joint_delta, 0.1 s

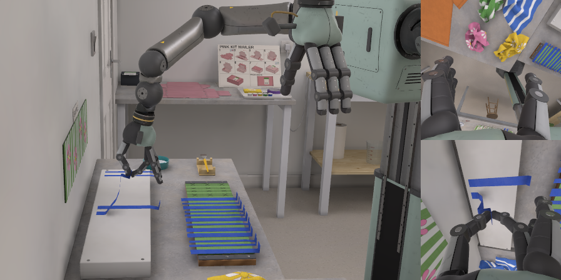R joints 88 36 -110 76 -62 -7 -32, 654 -283 172, 21 -6 -98, -93 30 -22, 0, tips 0 -7 143, 23 83 143, 0 6 145, -23 84 143. L joints -31 144 27 82 -79 45 -156, 548 424 527, 0 0 -100, 0 -100 0, 126, tips 0 76 145, 23 -74 147, 0 -74 147, -23 -74 147. Torso joints 866. Base. Camera 1093 1246 720, -39 -88 -27, -92 40 3

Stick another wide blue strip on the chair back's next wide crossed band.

R541511496534471514521501t500508496i500498500m500483491r500505497 L500498502501499498500500 B500500500
